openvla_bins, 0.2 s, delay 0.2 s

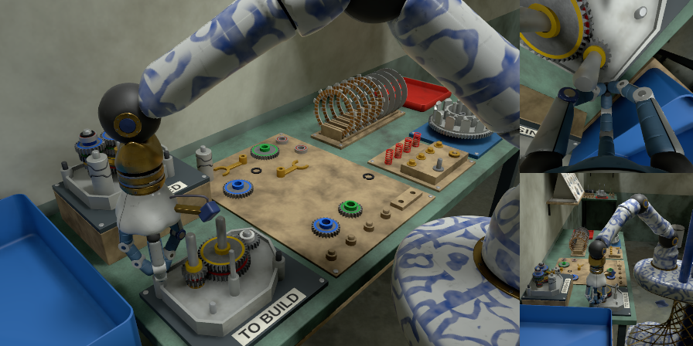R -153 142 684, 2 86 52, -66 40 -64, 6, tips 0 -9 145, 10 5 147, -11 7 147. Base. Camera 528, -3 -86 -51

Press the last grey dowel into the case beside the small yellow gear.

128 121 124 128 128 128 17 128 128 128 129 128 128 128 128 128 128 128 128
